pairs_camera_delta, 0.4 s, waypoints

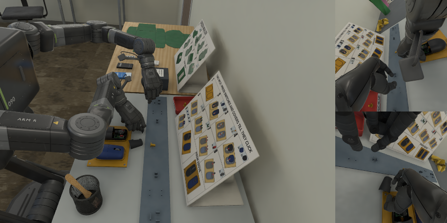R -151 69 940, -16 72 67, 88 41 -23, 19, tips 17 23 106, 17 71 107, 6 44 74, -10 40 66, -22 39 59. L -85 -54 960, -8 75 65, -39 -63 68, 6, tips 15 -32 124, 15 -62 125, 7 -44 74, -10 -40 66, -21 -39 60. Base. Camera 1493, 7 -76 -65

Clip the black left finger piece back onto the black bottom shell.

R: position x=+0 y=+0 z=+1 rotation rx=+0.0 ry=+0.1 rz=+0.0 grip=-9 thumb thumb_x=+1 thumb_y=+8 thumb_z=+0 index index_x=+1 index_y=-8 index_z=+1 middle middle_x=+0 middle_y=+0 middle_z=+0 ring ring_x=+0 ring_y=+0 ring_z=+0 little little_x=+1 little_y=+0 little_z=+0 | L: position x=+1 y=+0 z=+1 rotation rx=-0.3 ry=+0.0 rz=+0.1 grip=+1 thumb thumb_x=+0 thumb_y=+0 thumb_z=+0 index index_x=+0 index_y=+0 index_z=+0 middle middle_x=+0 middle_y=+0 middle_z=-1 ring ring_x=+0 ring_y=+0 ring_z=+0 little little_x=-1 little_y=+0 little_z=-1 | base forward=+0 left=+0 turn_left=+0.0
